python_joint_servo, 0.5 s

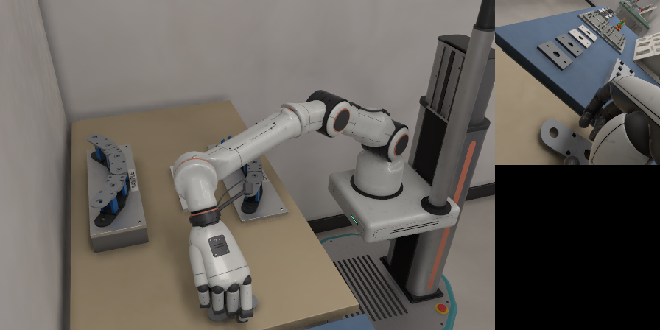R joints -26 52 44 10 89 -105, 662 447 19, 0 0 -100, -15 99 0, 30, tips 23 31 156, 23 102 158, 9 61 106, -14 57 94, -30 55 85. Torso joints 354. Base. Camera 809 1116 828, -22 -81 -55, -96 27 0
arm.servo_j([-0.459, 0.903, 0.766, 0.182, 1.550, -1.836])
arm.gripper.move(0.030)
arm.move_thumb(0.023, 0.031, 0.156)
arm.move_index(0.023, 0.102, 0.158)
arm.move_middle(0.009, 0.061, 0.106)
arm.move_ring(-0.014, 0.057, 0.094)
arm.move_little(-0.030, 0.055, 0.085)
torso.move(0.354)
base.move(0.000, 0.000, 0.000)

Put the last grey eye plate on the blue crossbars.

arm.servo_j([-0.457, 0.920, 0.778, 0.197, 1.537, -1.853])
arm.move_index(0.023, 0.102, 0.157)
arm.move_middle(0.009, 0.062, 0.106)
arm.move_ring(-0.015, 0.057, 0.094)
